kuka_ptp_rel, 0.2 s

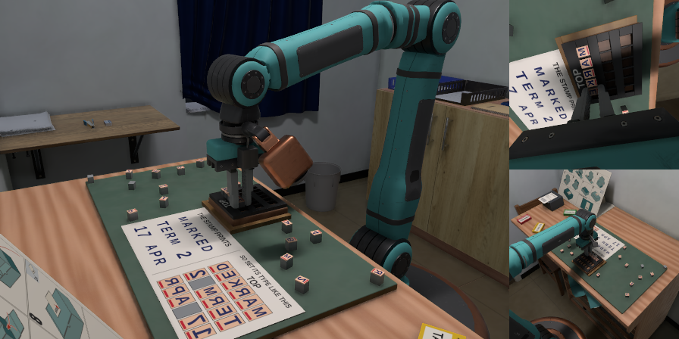R joints 15 -13 115 0 78 -81, 501 -121 54, 0 0 -100, -91 42 0, 15. Camera 1077 360 404, -74 -57 -36, -61 79 0

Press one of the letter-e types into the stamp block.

PTP_REL {A1 -0.04, A2 0.31, A3 0.66, A4 -0.01, A5 -0.94, A6 0.04}
GRIP(0.4)
